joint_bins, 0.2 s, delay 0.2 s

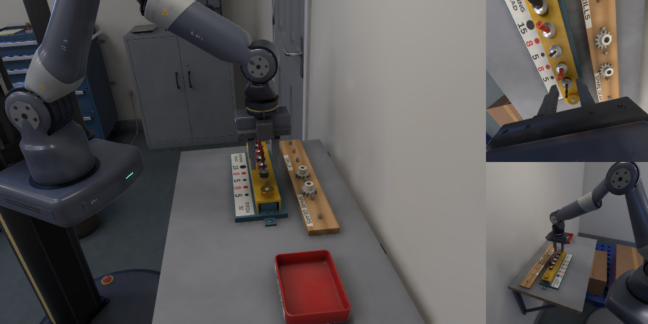R joints -18 43 79 0 58 78, 530 152 98, -1 0 -100, 87 50 -1, 37. Torso joints 531. Base. Camera 815 -479 502, -41 76 -50, 90 44 -7

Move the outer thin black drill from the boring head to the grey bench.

128 129 128 128 126 128 85 128 128 128 128
